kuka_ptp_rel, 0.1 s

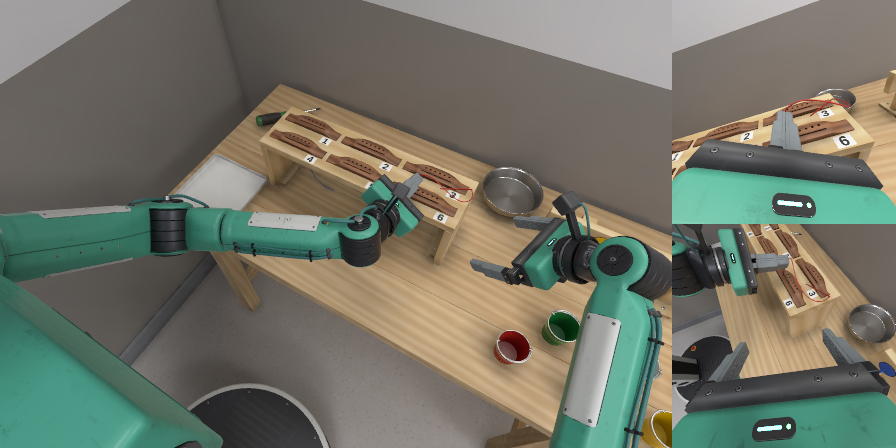R joints 27 43 -9 95 86 -86 123, 620 -329 255, 26 69 -68, 96 -29 7, 110. L joints 44 -1 -70 81 -33 -68 51, 701 -134 220, 97 -7 -21, -16 -89 -43, 0. Torso joints 755. Camera 183 -281 871, 45 30 -84, 52 -86 -3

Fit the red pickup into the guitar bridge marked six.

; hold
